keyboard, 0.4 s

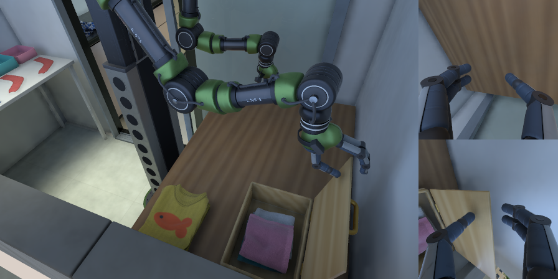R 296 500 394, 65 71 -28, 65 -71 -28, 47, tips 0 -32 145, 12 32 147, -12 32 147. L 260 675 983, 44 87 -24, -55 47 69, 60, tips 0 39 145, 12 -38 146, -12 -38 147. Base. Camera 813, -5 69 72, 100 7 0

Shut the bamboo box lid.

R> a2 f17 w2 i1 j1 x4 thumb 0 3 0 index 0 -1 0 middle 0 -1 0
